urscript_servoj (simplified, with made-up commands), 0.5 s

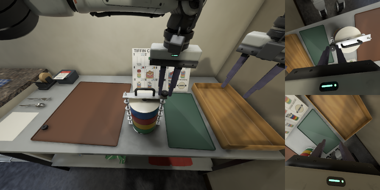R joints 119 64 -94 102 -72 109 -86, 411 -340 273, 0 0 -100, -80 -60 0, 60. L joints 122 -5 -103 72 -55 86 63, 421 -88 249, 0 0 -100, 16 99 0, 27. Torso joints 381. Base. Head 0 45. Camera 151 0 502, 71 0 -71, 0 -100 0
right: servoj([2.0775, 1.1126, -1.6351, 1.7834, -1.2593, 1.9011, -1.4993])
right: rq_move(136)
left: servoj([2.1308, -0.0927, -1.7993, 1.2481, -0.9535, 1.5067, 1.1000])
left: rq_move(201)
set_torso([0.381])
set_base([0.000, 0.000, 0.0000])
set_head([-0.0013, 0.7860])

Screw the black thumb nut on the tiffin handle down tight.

right: servoj([2.0767, 1.1125, -1.6355, 1.7851, -1.2596, 1.9000, -1.4979])
left: servoj([2.0280, -0.0767, -1.6632, 1.2471, -1.0981, 1.6008, 0.0541])
left: rq_move(213)
set_base([0.000, 0.000, -0.0003])
